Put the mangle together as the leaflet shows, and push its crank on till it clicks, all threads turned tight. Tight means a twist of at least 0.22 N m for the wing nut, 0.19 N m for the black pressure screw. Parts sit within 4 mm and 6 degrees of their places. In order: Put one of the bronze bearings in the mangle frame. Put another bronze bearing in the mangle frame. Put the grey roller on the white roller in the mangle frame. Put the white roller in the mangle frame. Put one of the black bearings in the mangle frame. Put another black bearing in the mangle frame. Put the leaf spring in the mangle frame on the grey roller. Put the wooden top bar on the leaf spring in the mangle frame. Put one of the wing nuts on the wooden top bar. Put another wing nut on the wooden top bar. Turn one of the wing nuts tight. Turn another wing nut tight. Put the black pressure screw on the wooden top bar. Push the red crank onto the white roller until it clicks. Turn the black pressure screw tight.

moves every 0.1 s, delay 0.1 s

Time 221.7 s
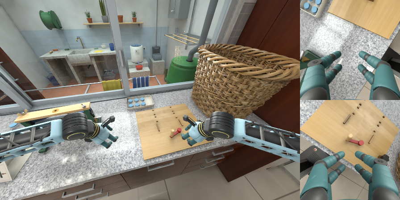C540 R548620321485591539565479573022t518481631i519519631m481519631r481481631e619566260 L447619320514591538566520428040t519528631i519472631m481472631r481528631e374563258

B506483488
B509470480
B512459473
B514450467
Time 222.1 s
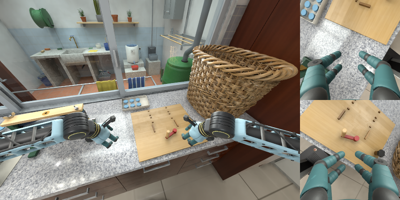C540 R550619322486591539565478573022t518481631i519519631m481519631r481481631e625566259 L450620320515591538566519428040t519528631i519472631m481472631r481528631e379563260

B516443463
B516440461
B516441461
B516444462
